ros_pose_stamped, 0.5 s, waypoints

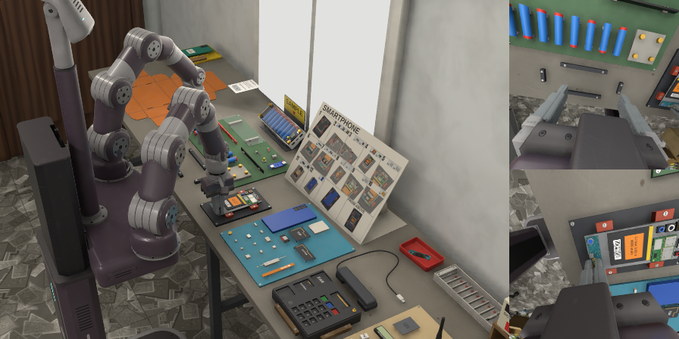R 349 51 31, 0 0 -100, 100 1 0, 6. L 407 349 134, 0 0 -100, 0 -100 0, 94. Base. Camera -323 -1472 1354, 38 72 -58, 89 -46 0
right_pose: {position: {x: 0.3494, y: 0.0512, z: 0.0312}, orientation: {x: -0.703, y: -0.711, z: 0.003, w: 0.000}}
right_gripper: {position: 0.0056}
left_pose: {position: {x: 0.4070, y: 0.3488, z: 0.1343}, orientation: {x: -1.000, y: 0.000, z: 0.001, w: 0.000}}
left_gripper: {position: 0.0940}
base: {forward: 0.0000, left: 0.0000, turn_left: 0.000}

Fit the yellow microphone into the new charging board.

right_pose: {position: {x: 0.3489, y: 0.0508, z: 0.0207}, orientation: {x: -0.703, y: -0.711, z: 0.001, w: 0.001}}
right_gripper: {position: 0.0003}
left_pose: {position: {x: 0.4063, y: 0.3484, z: 0.1347}, orientation: {x: -1.000, y: 0.000, z: 0.001, w: 0.001}}
base: {forward: 0.0002, left: -0.0002, turn_left: 0.000}
